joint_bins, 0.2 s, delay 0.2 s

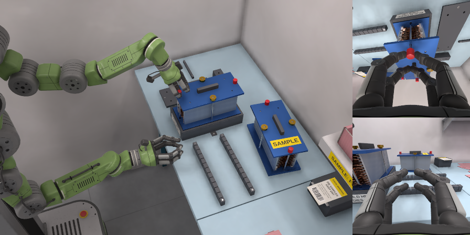R joints -15 -14 11 91 74 21 6, 611 -139 121, 100 -5 0, -5 -100 0, 12, tips 19 -14 146, 18 14 146, -18 14 147, -18 -14 146. L joints -16 25 50 43 139 114 57, 697 41 226, 42 -6 -91, 17 99 1, 12, tips 18 12 146, 18 -16 146, -18 -6 146, -18 4 146. Torso joints 780. Base. Camera 354 -950 1278, 20 62 -76, 94 -33 -3

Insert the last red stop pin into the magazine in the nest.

128 128 128 128 128 128 128 24 128 128 128 128 128 128 128 128 128 128 128 128 128 127 126 129 129 125 129 0 128 128 128 128 128 128 128 128 128 128 128 128 128 128 128 128
